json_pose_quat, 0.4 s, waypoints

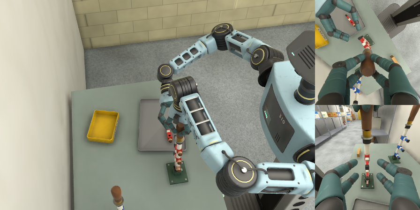R 431 -165 242, 0 94 -34, 100 0 0, 42, tips 19 -29 131, 19 29 131, -19 29 131, -19 -29 131. L 430 -69 358, 0 0 -100, -77 63 0, 9, tips 19 13 131, 19 -13 131, -19 -12 131, -19 10 132. Base. Camera 616 596 1403, -9 -60 -80, -99 17 -1
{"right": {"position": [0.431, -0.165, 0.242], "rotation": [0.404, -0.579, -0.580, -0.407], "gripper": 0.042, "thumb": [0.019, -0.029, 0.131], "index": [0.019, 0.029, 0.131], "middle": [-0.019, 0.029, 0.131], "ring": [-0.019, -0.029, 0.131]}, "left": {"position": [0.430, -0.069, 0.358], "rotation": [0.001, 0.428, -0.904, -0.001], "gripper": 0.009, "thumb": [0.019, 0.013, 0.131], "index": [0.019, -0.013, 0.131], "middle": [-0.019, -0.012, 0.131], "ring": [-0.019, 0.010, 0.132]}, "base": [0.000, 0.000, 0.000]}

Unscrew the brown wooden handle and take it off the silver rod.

{"right": {"position": [0.431, -0.166, 0.242]}, "left": {"position": [0.429, -0.069, 0.358], "rotation": [0.000, 0.808, -0.589, -0.002], "gripper": 0.000, "thumb": [0.018, -0.020, 0.111], "index": [0.019, 0.031, 0.096], "middle": [-0.019, 0.030, 0.099], "ring": [-0.019, -0.031, 0.098]}}
